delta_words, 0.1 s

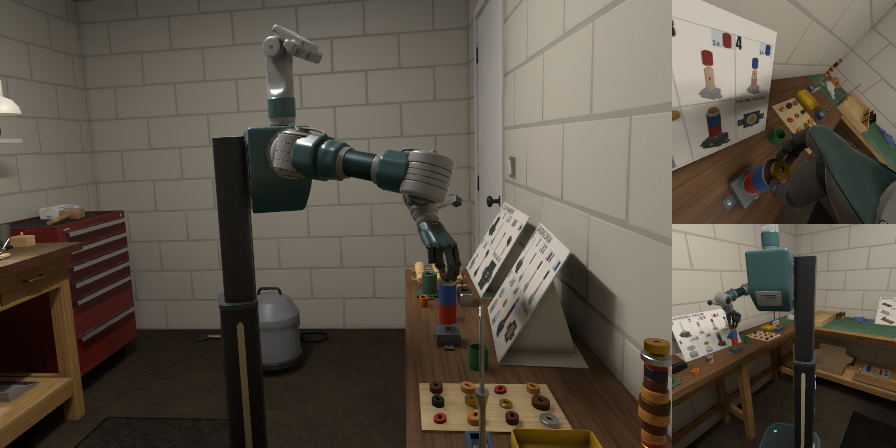R 262 335 1321, 4 100 2, 29 1 -96, 27, tips 16 27 125, 24 68 125, 6 69 125, -10 43 56, -22 42 51. Base. Camera 515, -1 14 99, 100 5 0

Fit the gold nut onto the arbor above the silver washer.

R up 1 away 1 ccw 24 open 13t499493500i500505500m500505501r500498504l500499504 B500500500
